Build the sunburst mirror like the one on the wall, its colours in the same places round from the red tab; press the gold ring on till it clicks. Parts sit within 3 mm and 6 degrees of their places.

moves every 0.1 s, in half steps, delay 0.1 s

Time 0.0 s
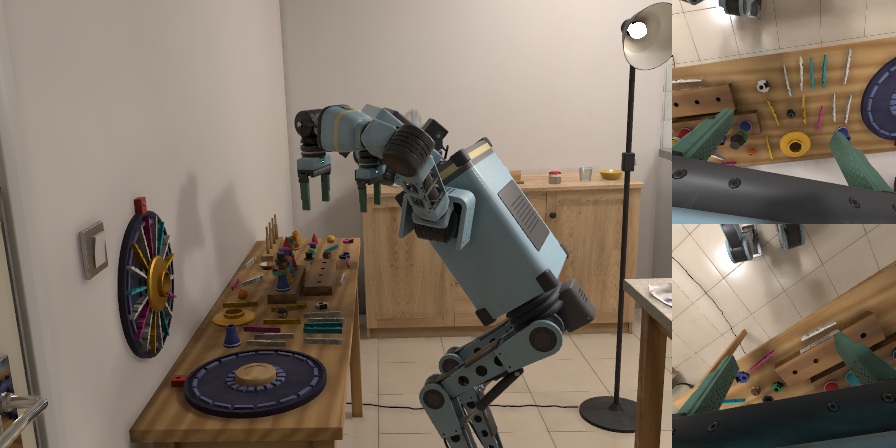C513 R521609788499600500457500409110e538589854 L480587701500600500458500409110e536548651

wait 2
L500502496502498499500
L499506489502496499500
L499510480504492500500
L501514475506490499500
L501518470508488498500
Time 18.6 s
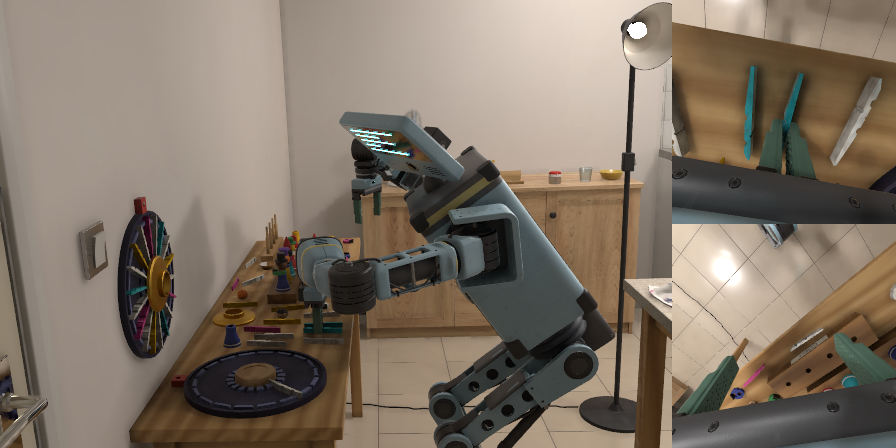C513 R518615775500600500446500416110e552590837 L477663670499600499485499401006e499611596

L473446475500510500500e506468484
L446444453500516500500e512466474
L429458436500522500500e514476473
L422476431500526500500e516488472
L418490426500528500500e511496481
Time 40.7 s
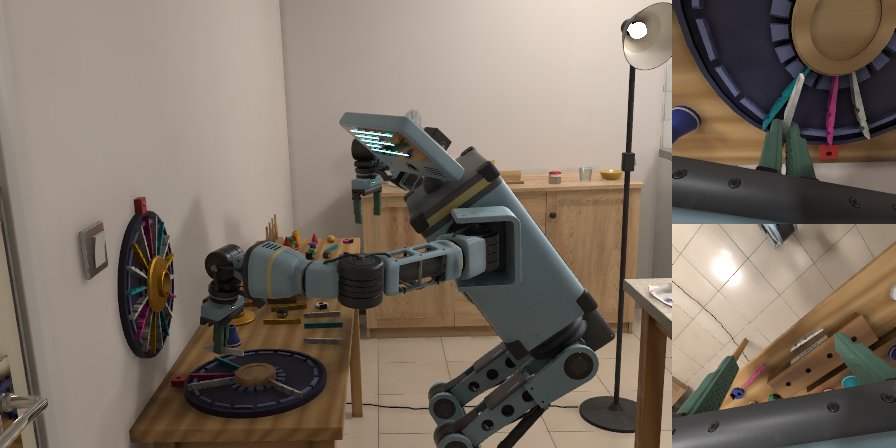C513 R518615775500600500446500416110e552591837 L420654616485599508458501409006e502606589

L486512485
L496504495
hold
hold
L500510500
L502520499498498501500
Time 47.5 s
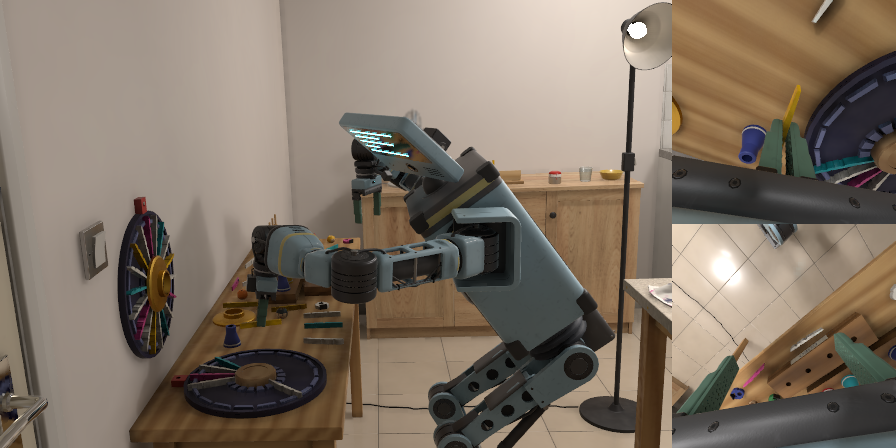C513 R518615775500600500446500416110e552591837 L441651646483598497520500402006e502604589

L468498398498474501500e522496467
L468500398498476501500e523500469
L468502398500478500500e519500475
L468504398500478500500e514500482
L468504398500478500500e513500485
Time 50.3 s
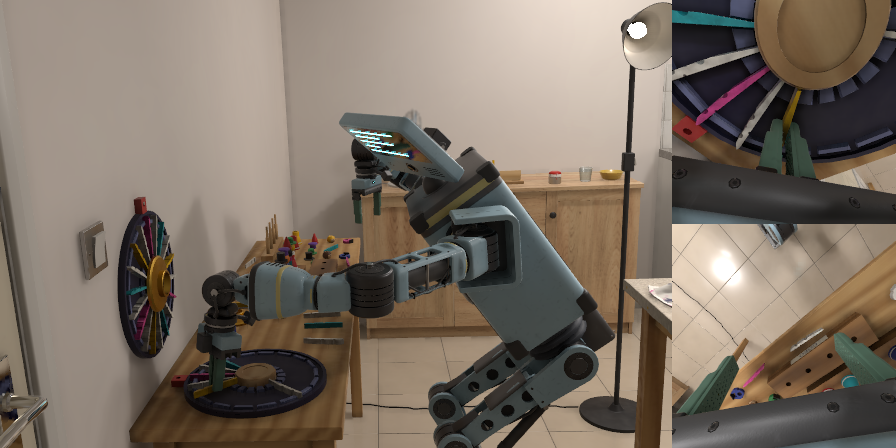C513 R518615775500600500446500416110e552591837 L424662588486599490559500419006e508609582

L500506500
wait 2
L500502500
L500502500499500498510
L500502500499500498507
hold
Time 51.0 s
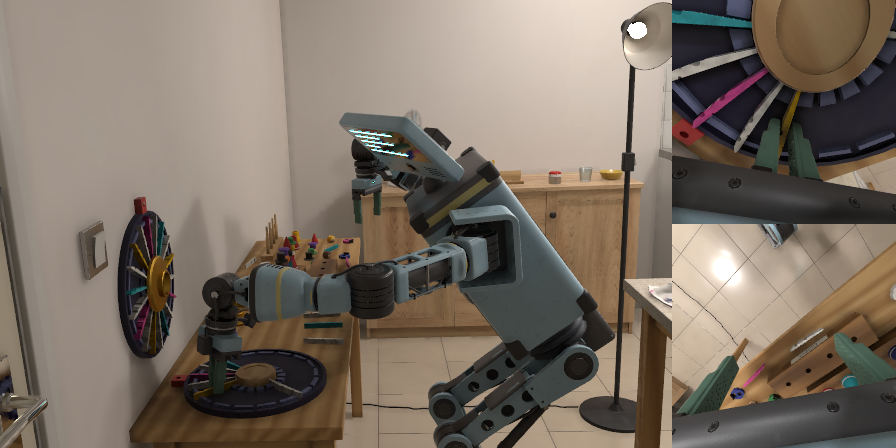C513 R518615775500600500446500416110e552591837 L424663588487598489559499419013e508609582

hold
L500496500
L501478502e504484498
L504458509500502500511e506476495
L521450539501504502500e508476485
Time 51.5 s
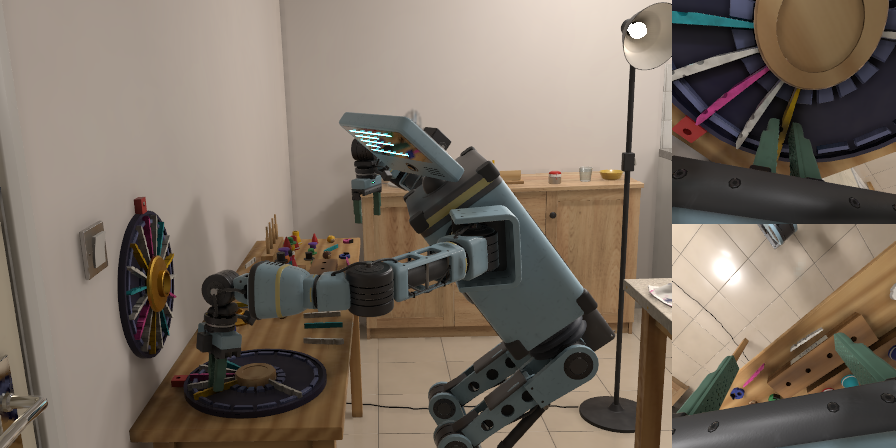C513 R518615775500600500446500416110e552590837 L424658589486598489558499419013e508606582

L538456569500506500500
L547466588500510500500
L550478598502512499500
L550490600502514499500
L550494603502516499500e497494504
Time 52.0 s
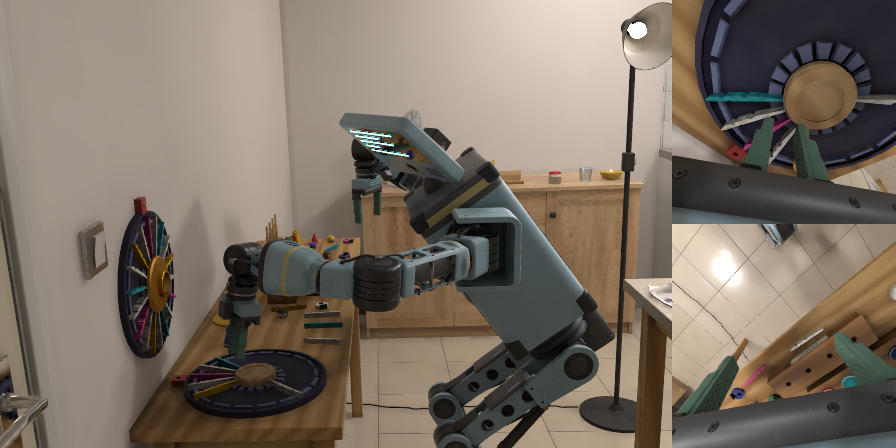C513 R518615775500600500446500416110e552591837 L436650612485598491550500413024e511604578

L551496602501518497500
L551496602501518497500
L551498602502518499500
L551500602500518500500e478498528
L550500600500520500500e474494535
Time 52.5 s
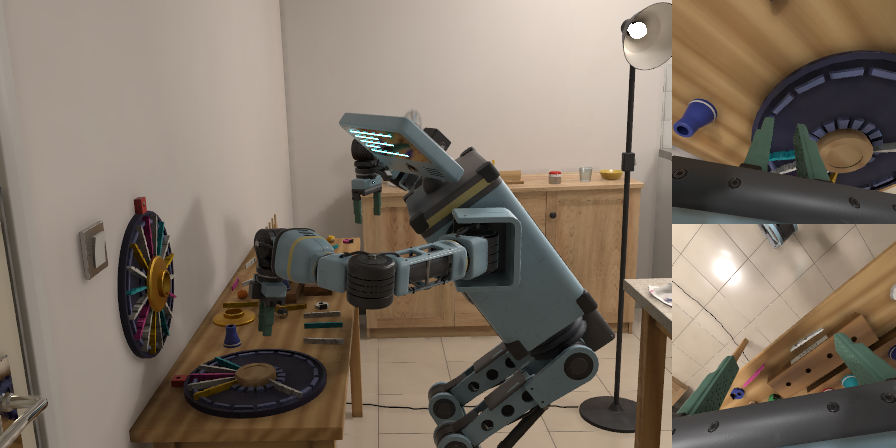C513 R518615775500600500446500416110e552590837 L449649639484598493535499406024e507603583

L549500601502520499500e474496537
L550502600501518497500e468500549
L550500600499518498500e469500551
L551500602500518500500e468500558
L549502601502518499500e468500567
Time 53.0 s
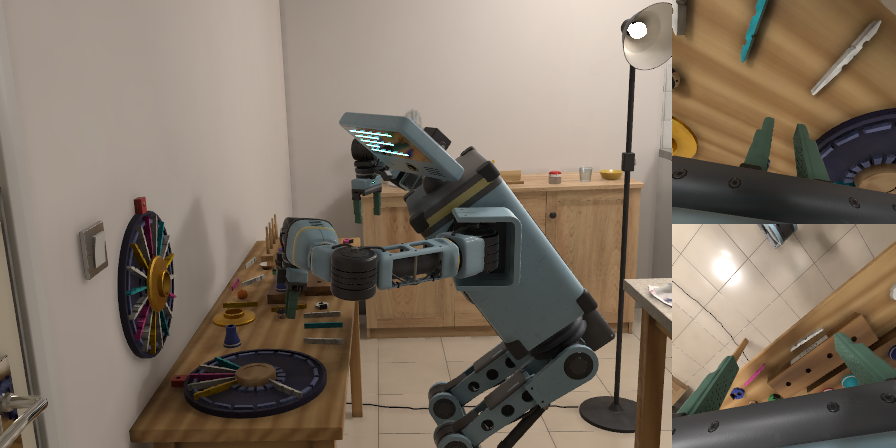C513 R518615775500600500446500416110e552590837 L463649667483598496518499402024e498602596

L549506601502516499500e470500570
L550506600502514499500e472500576
L550510600500514500500e475502581
L545512594500512500500
L533518573502508499500
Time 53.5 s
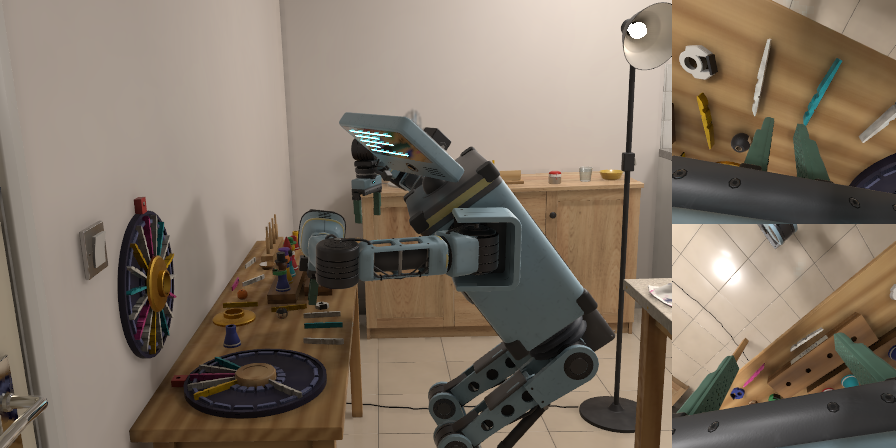C513 R518615775500600500446500416110e552590837 L476652694483598498505499400024e491603617

L520520546502504499500
L509514522500502500500
hold
hold
L499500498
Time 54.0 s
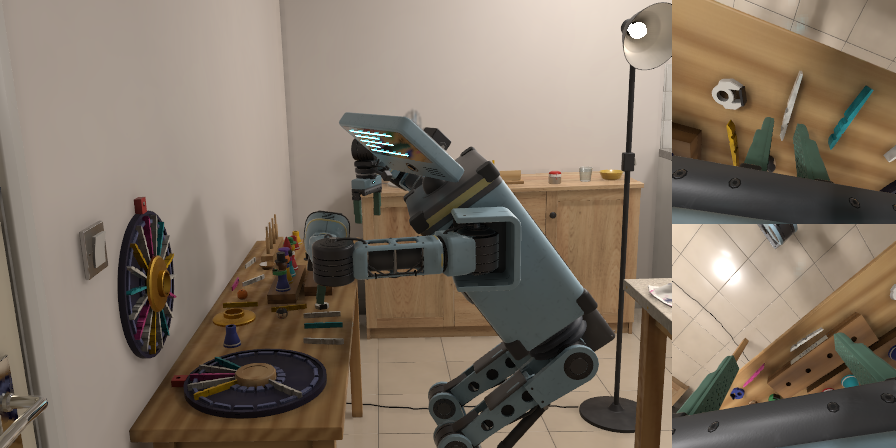C513 R518615775500600500446500416110e552590837 L478654700483598499503499400024e490605623

hold
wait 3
L499500498
hold
hold
hold
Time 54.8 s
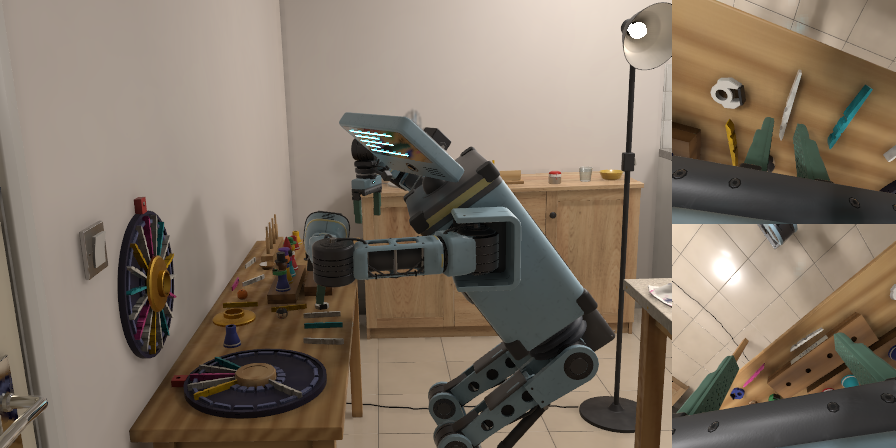C513 R518615775500600500446500416110e552590837 L478654700483599499503499400024e490605623

L496520497
L496538495501500502500
L493544495
L494536496
L495526498
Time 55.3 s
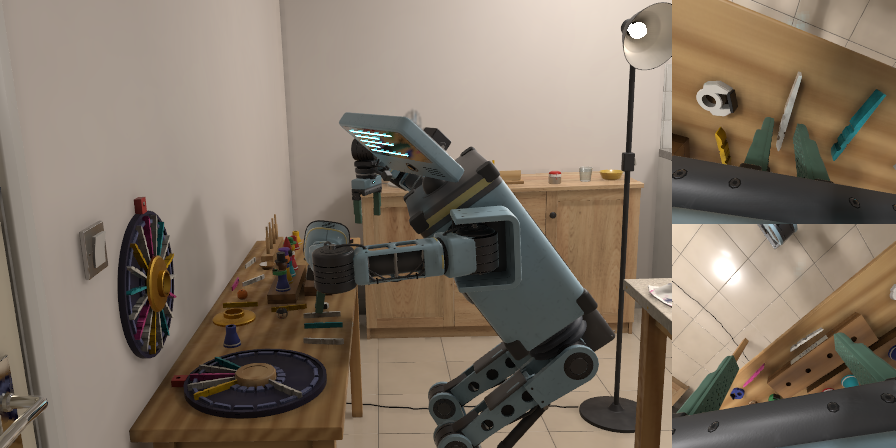C513 R518615775500600500446500416110e552590837 L477663699482598499502500400024e490610622

L497516499
L498508501
hold
L500500500
L500500500500500500476
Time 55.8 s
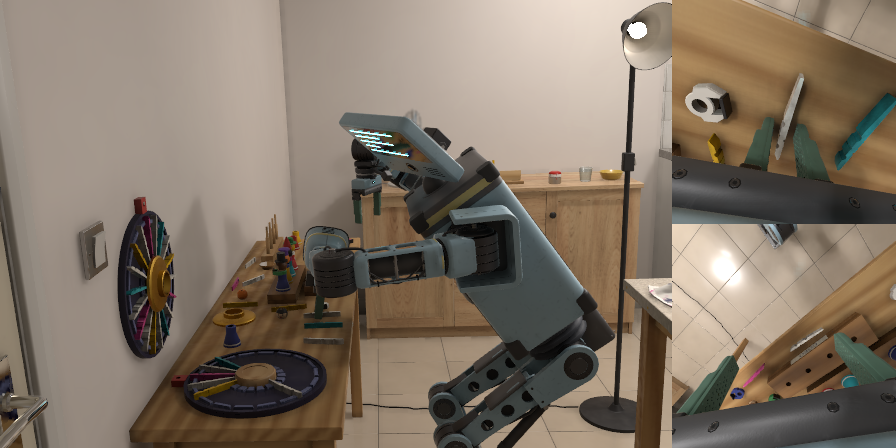C513 R518615775500600500446500416110e552590837 L476665699482598499502500400024e490611622

hold
hold
hold
L500496500e499490503
L502480499
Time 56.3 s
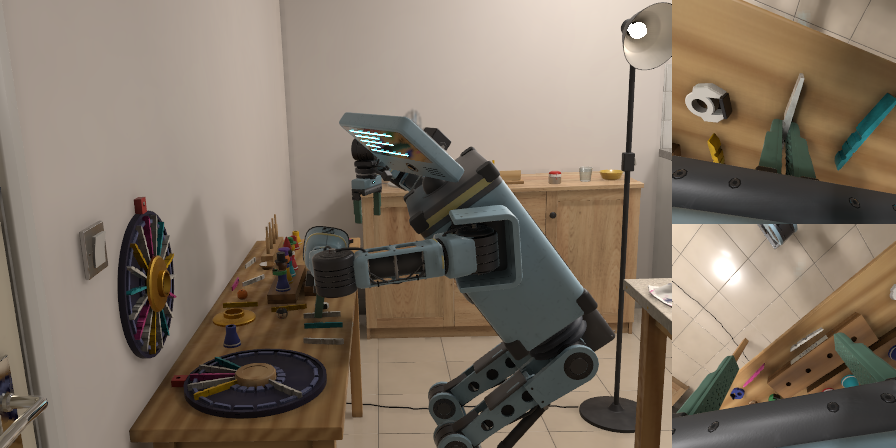C513 R518615775500600500446500416110e552591837 L476665699482598499502500400006e490610622

L501464493
L490452465500494500500
L474452433500488500500
L465462413500484500500
L461476406500484500500e523484420
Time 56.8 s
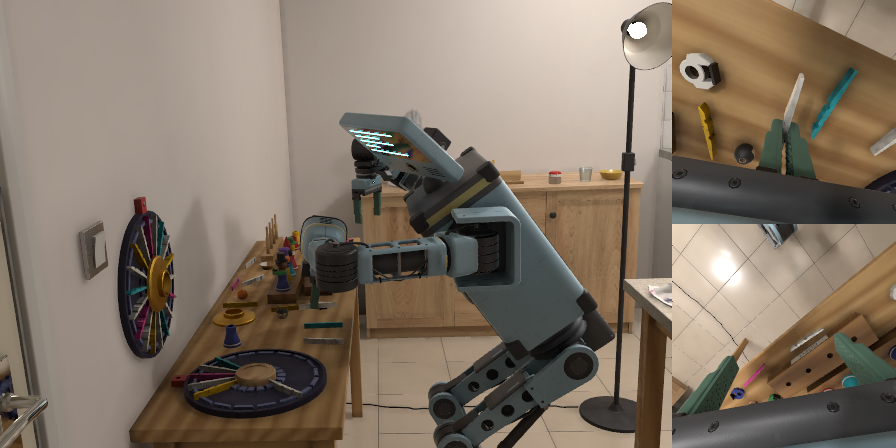C513 R518615775500600500446500416110e552591837 L473654689482598499508500400006e491605615

L459486402500482500500e528486420
L459490402497478499500
L458494400497476499500
L457494401500476500500
L458498403500476500500
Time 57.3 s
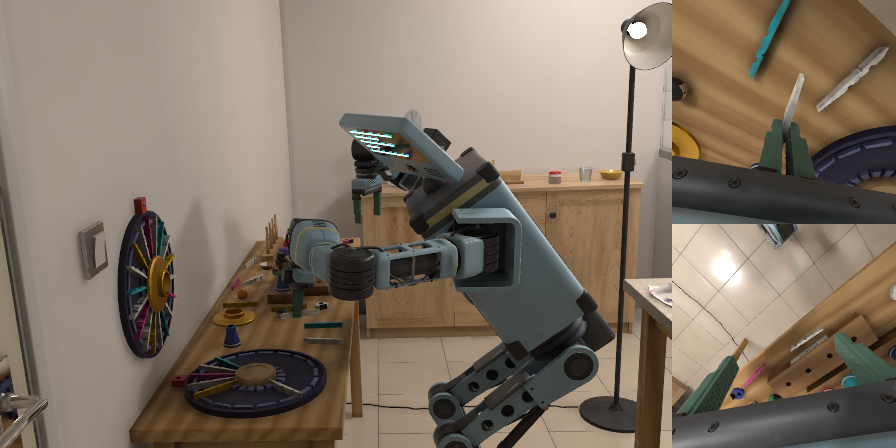C513 R518615775500600500446500416110e552591837 L461651660483598495530500404006e501604592

L458500403500474500500e532498451
L458500403500474500500e532494456
L457498401500474500500e530496461
L458500400498474501500e529500464
L459502402498474501500e525502470
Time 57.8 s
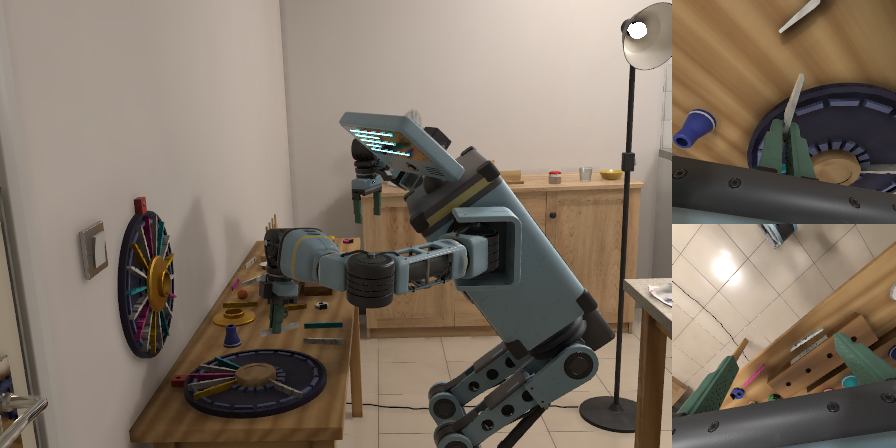C513 R518615775500600500446500416110e552590837 L450651633485599491552500415006e509603580

L458502403500474500500e520502477
L458500403500474500500e515500484
L458502400498476501500e512500488
L458502403499478503500e507500492
L458506403501478502500e505504496
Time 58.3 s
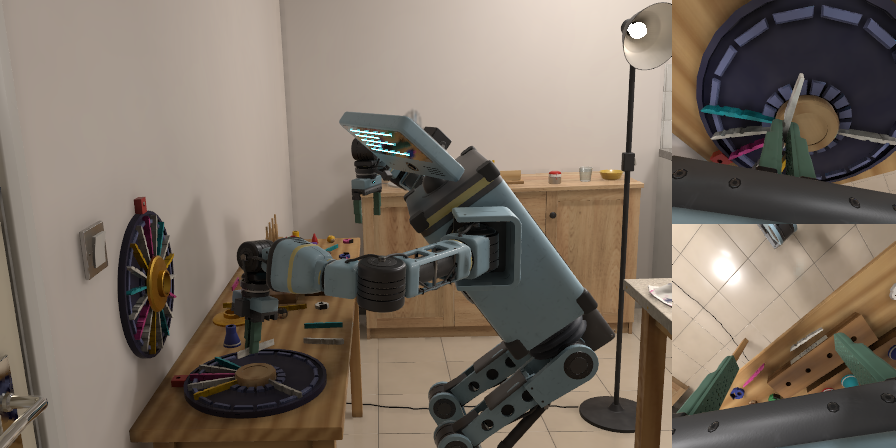C513 R518615775500600500446500416110e552590837 L439651606488599488570500429006e513603576

L457506401500480500500e499502503
L458510403498482501500e491500509
L461512410498484501500
L469516431498490501500
L479516457498494501500
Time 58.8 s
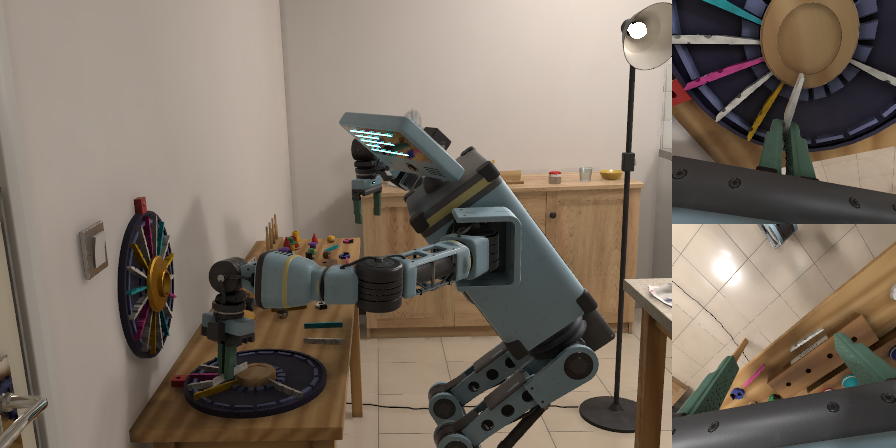C513 R518615775500600500446500416110e552590837 L429654582490599487580500441006e511604578

L490512480
hold
hold
hold
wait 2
L500508500500498500500
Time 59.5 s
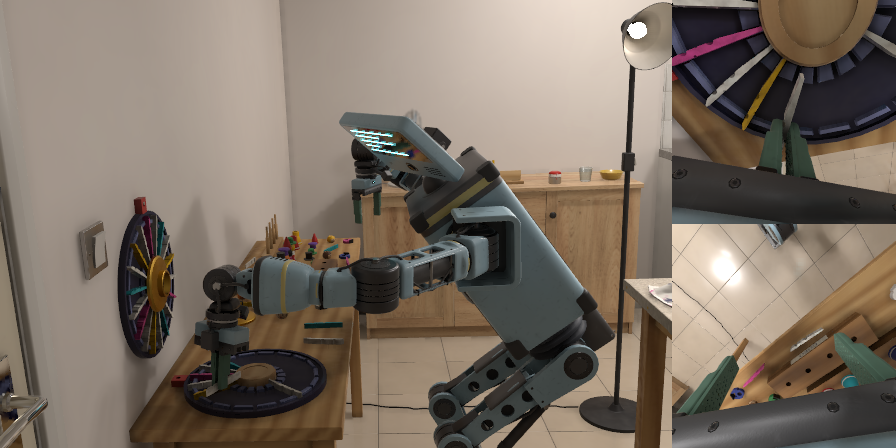C513 R518615775500600500446500416110e552590837 L428656579490598486581500442006e510605579

L501518502
L502524504
L504522503
L503518501
L500516500
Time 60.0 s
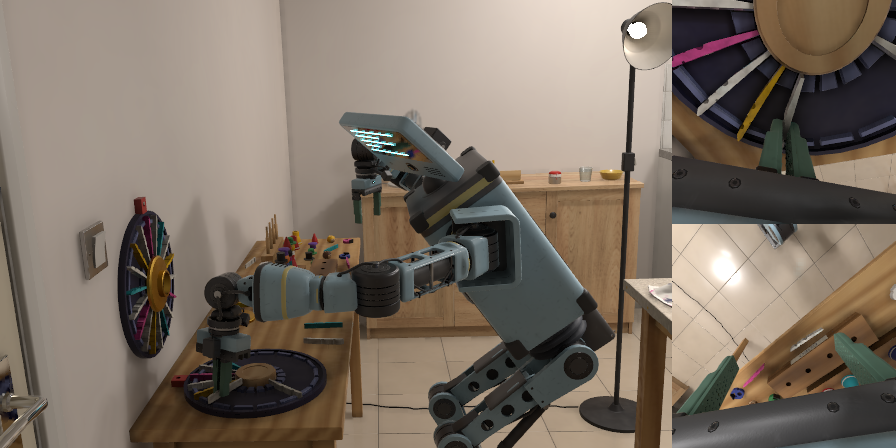C513 R518615775500600500446500416110e552590837 L428661580490598486582500442006e511607579

L498510501
L500506500
hold
hold
L500502500500498500510
L500502500500498500507
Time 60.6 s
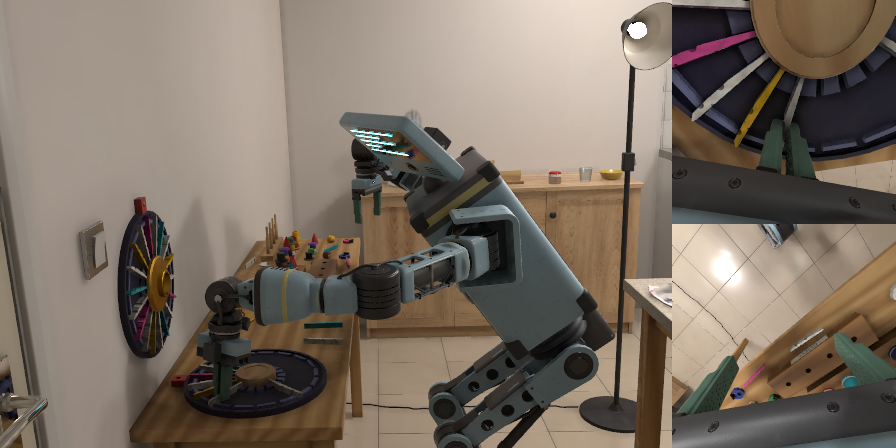C513 R518615775500600500446500416110e552590837 L428662580490598486582500442006e511608579

hold
hold
L500488500
L501468502
L505454524500504500511
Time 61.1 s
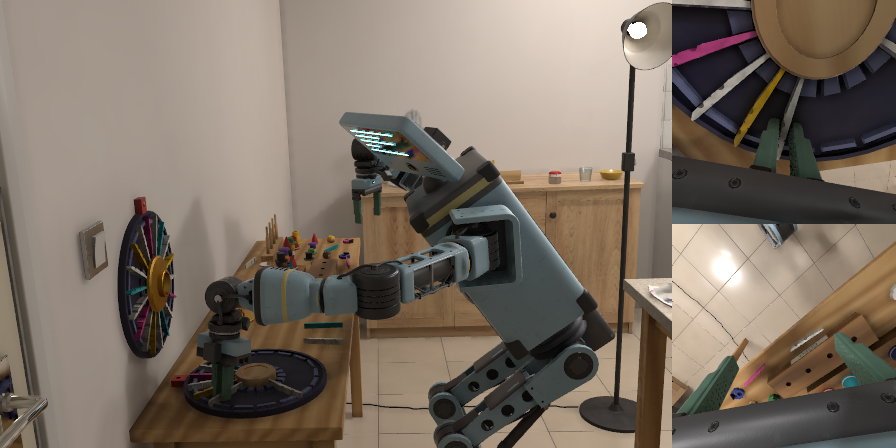C513 R518615775500600500446500416110e552590837 L428662580490598486582500443013e511608579

L514450562502508499500e505476496
L522460592501510497500e500478500
L524474606501512497500
L524486610503516496500
L524490610505518497500
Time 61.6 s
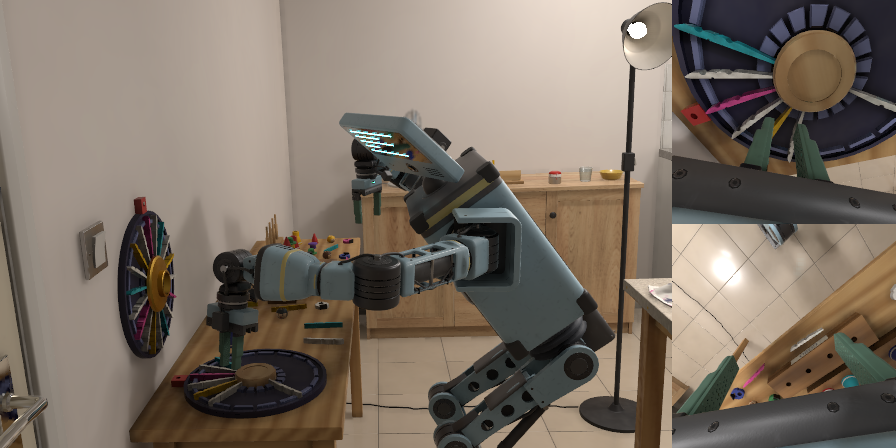C513 R518615775500600500446500416110e552591837 L433651600490599487577499436024e510603579

L524494610505518496500e481496525
L525496612505518496500e478494528
L525498612503520496500e473498535
L525500612505522496500e471502541
L523496613505522496500e473498544
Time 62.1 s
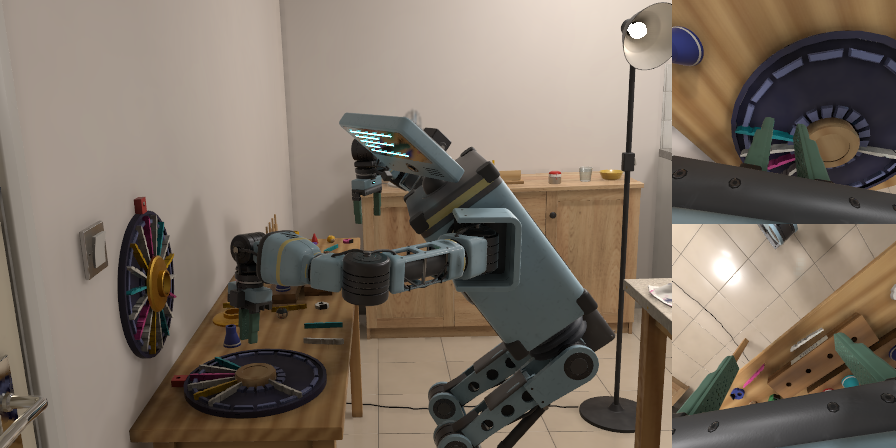C513 R518615775500600500446500416110e552590837 L439649630491599492564499423024e503603588

L524500610505522496500e469500551
L526502609502522495500e471502554
L526500609502522495500e470502561
L525500612505522496500e470500568
L524502610505522496500e475500568
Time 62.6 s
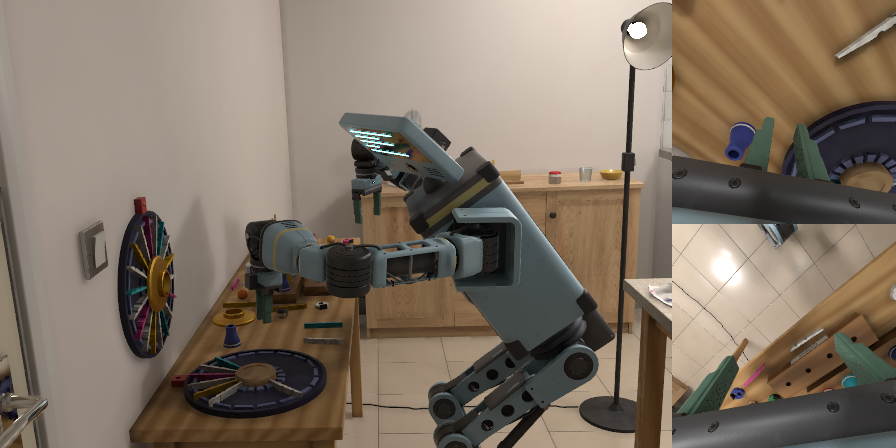C513 R518615775500600500446500416110e552591837 L446649661494600496547499411024e495603603

L524502610503522496500
L524504610500520496500
L524504610502518495500
L526504609503518496500
L526506609501516497500e494498589
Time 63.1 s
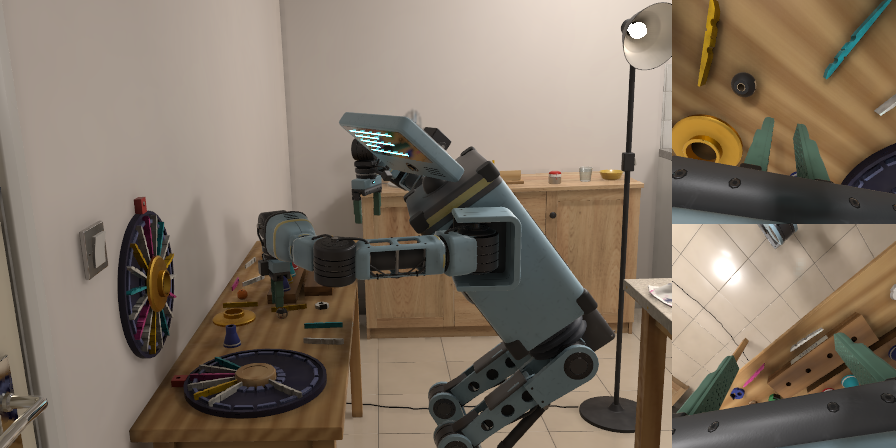C513 R518615775500600500446500416110e552590837 L452650688498600498531499405024e490604621

L524510609501514497500e499496594
L521514594502512499500
L514520566502508499500
L507516537
hold
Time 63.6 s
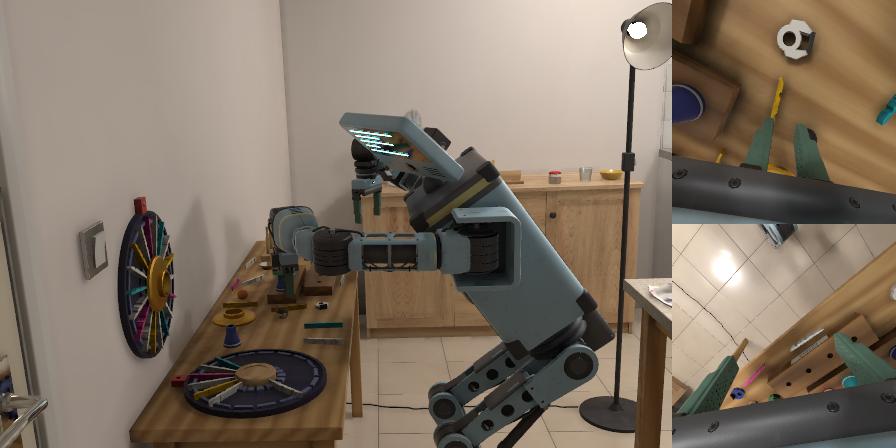C513 R518615775500600500446500416110e552590837 L458654715500600499519499402024e490605645

L501502502
hold
hold
L501518502500502500500
L502538504
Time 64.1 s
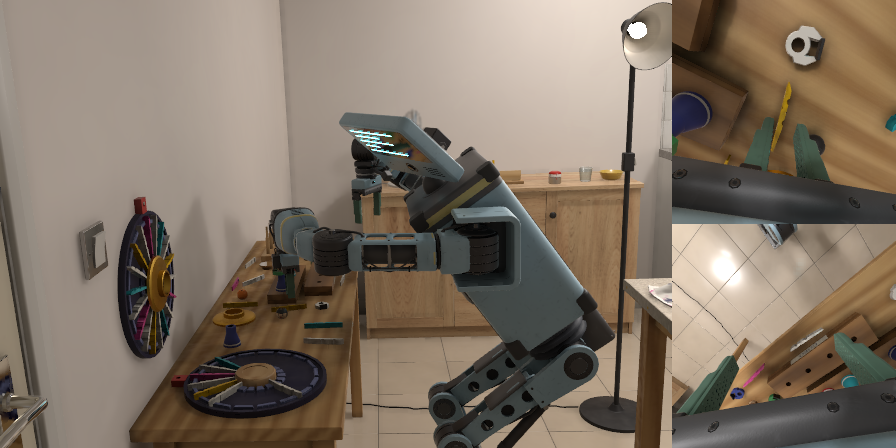C513 R518615775500600500446500416110e552590837 L458656716500600500518500402024e490606645

L504544503
L501538502
L500528500
L500516500
L500508500
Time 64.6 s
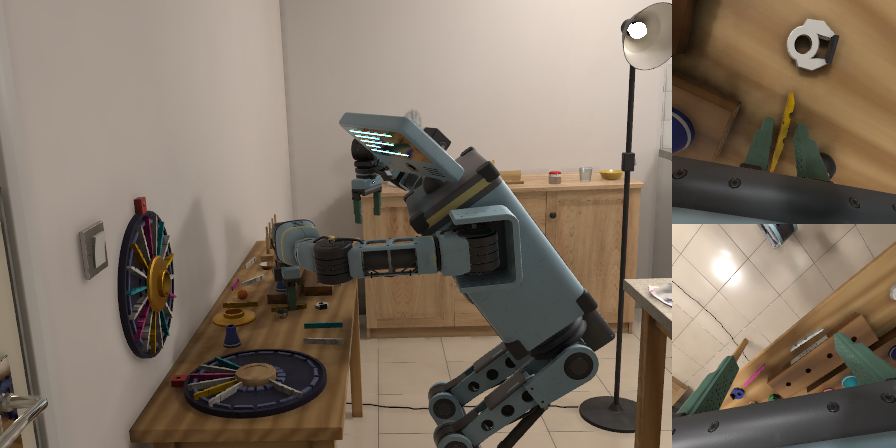C513 R518615775500600500446500416110e552590837 L458665716500600500518500402024e490611646

hold
hold
L500498500500500500476
hold
hold
hold
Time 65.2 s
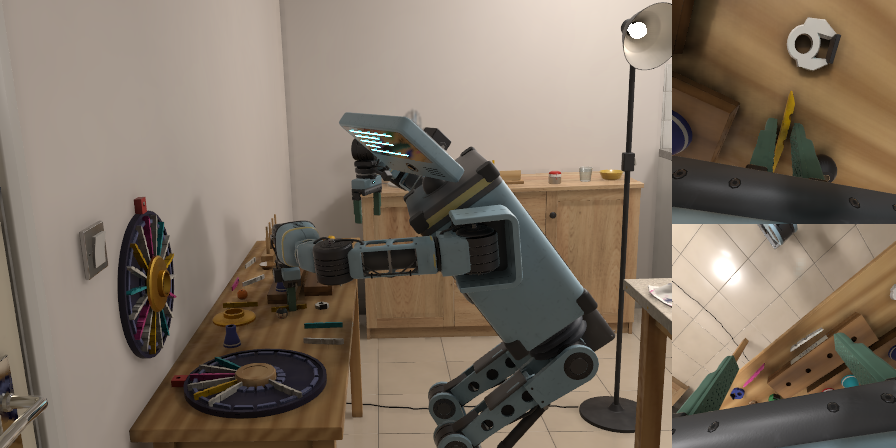C513 R518615775500600500446500416110e552590837 L458665716500600500518500402007e490611646

L500498500
L500482500
L501462493500502500500e497472490
L502446468500504500500
L504442438500508500500
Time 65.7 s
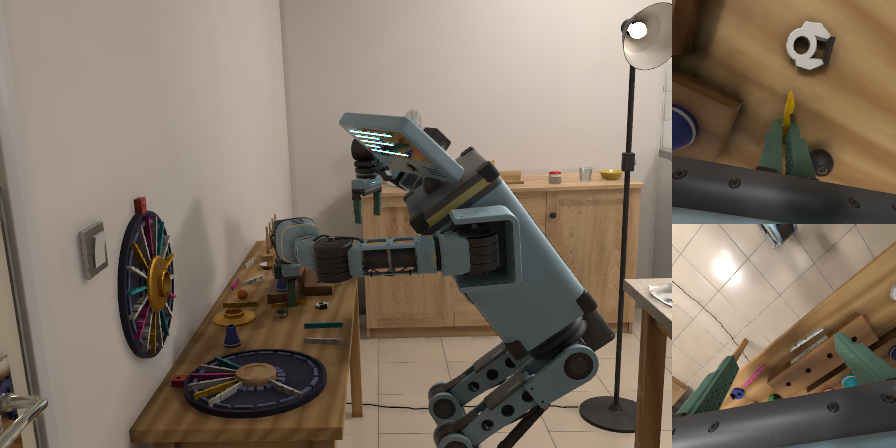C513 R518615775500600500446500416110e552591837 L458659715500600500517500401006e490606642

L507456414500510500500
L508476401500512500500
L508490396499514498500
L509496394499514498500e516498399
L509500394500514500500e520496404
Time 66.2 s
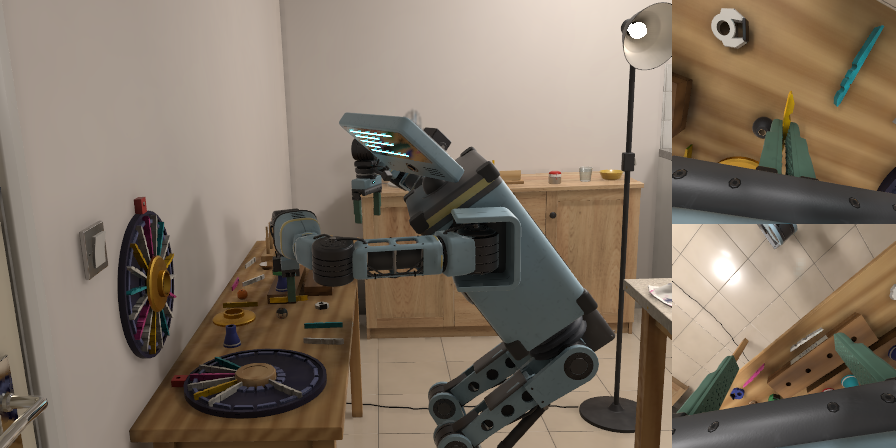C513 R518615775500600500446500416110e552591837 L460651690500600500506500400006e491605616

L507500395500516500500e526500407
L508500396499518498500e533504408
L508500396500518500500e541502409
L509502394500516500500
L507500395500516500500
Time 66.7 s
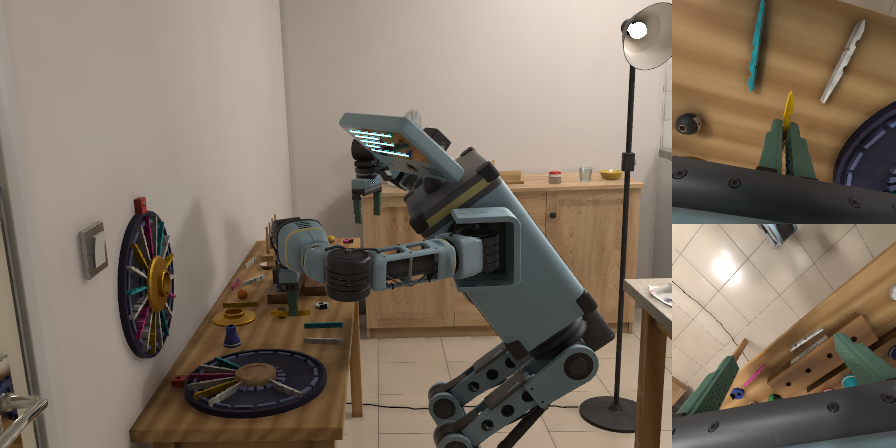C513 R518615775500600500446500416110e552590837 L463651661499600500490500400006e501605591

L507500395499518498500
L507500395498518501500
L507500395498518501500e560496431
L508500396500518500500e558494441
L508498396500516500500e562496444
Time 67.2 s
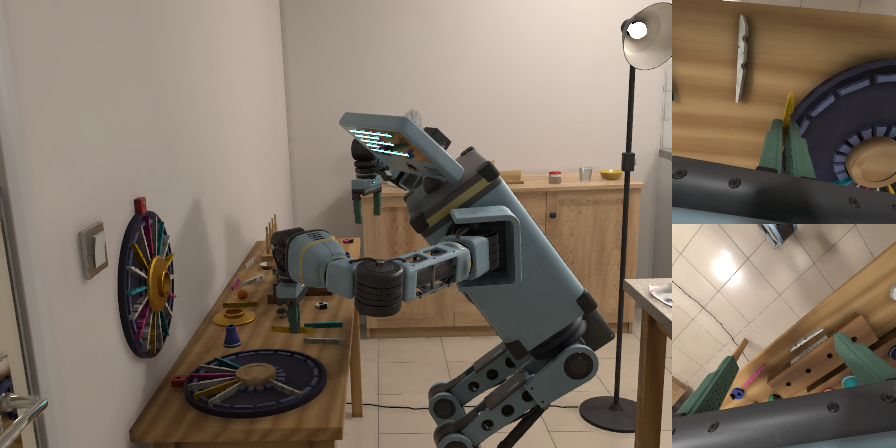C513 R518615775500600500446500416110e552591837 L465651633500600500474500404006e517605572

L507500395500514500500e561498451
L507502395498514501500
L507502395498514501500
L507508395500512500500
L508514401500510500500
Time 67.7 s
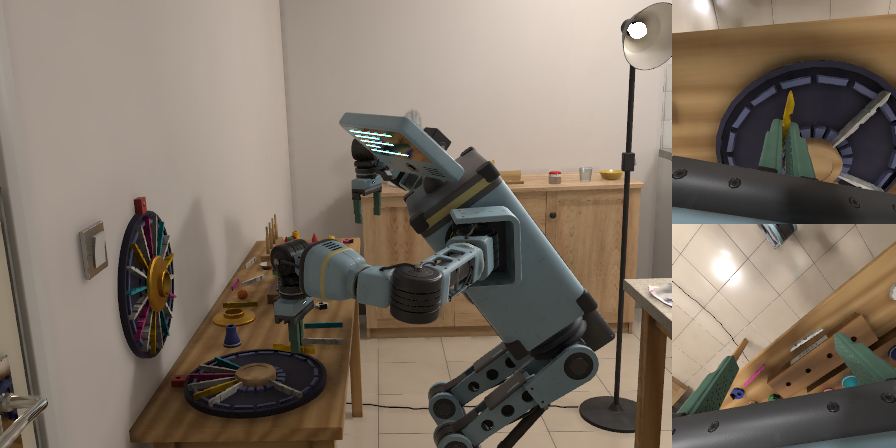C513 R518615775500600500446500416110e552591837 L467651604500600500461500408006e533606561

L505522429497508499500
L502522459
L502516481
hold
L500500500
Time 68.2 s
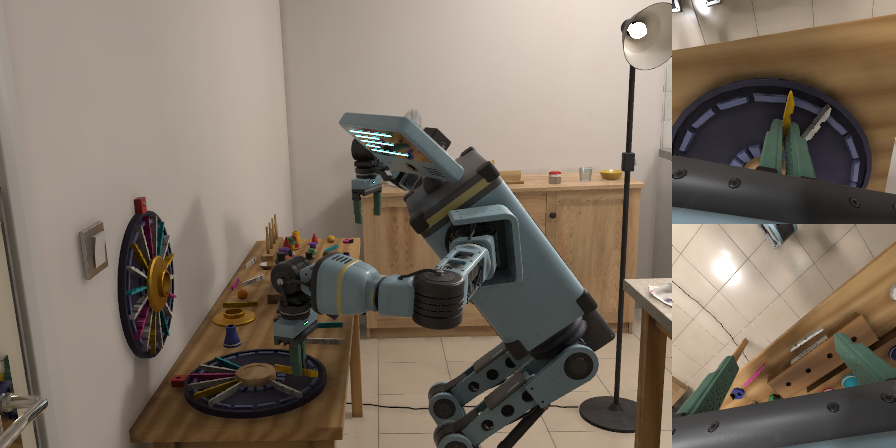C513 R518615775500600500446500416110e552591837 L469656590501600500457500410006e539607558

hold
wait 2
L496510502
L494520501
L494524501
L495522503
